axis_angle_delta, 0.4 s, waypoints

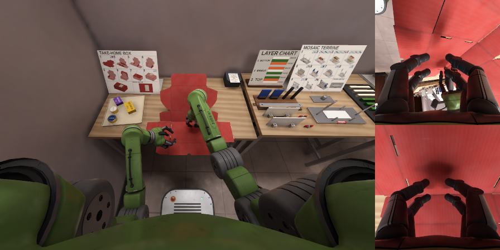R 548 -46 47, 10 0 -100, 0 100 0, 30, tips 18 -23 147, 18 23 147, -18 23 146, -18 -23 146. L 429 98 80, 38 -49 -79, 91 35 22, 30, tips 19 23 147, 18 -23 146, -18 -23 147, -18 23 146. Base. Head 0 57. Camera 103 0 726, 54 0 -84, 0 -100 0

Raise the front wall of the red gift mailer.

right position: 1.3 -0.3 -2.1; rotation: 0.00 1.00 -0.01 5.5; gripper: 3.0; thumb: 0.0 0.0 0.0; index: 0.0 0.0 0.0; middle: 0.0 -0.1 0.0; ring: 0.0 0.0 0.0
left position: -6.5 -2.5 -3.7; rotation: 0.91 -0.38 -0.14 31.3; thumb: 0.0 0.0 0.0; middle: 0.0 -0.1 0.0; ring: 0.0 0.0 0.0
base: 0.0 0.0 0.0
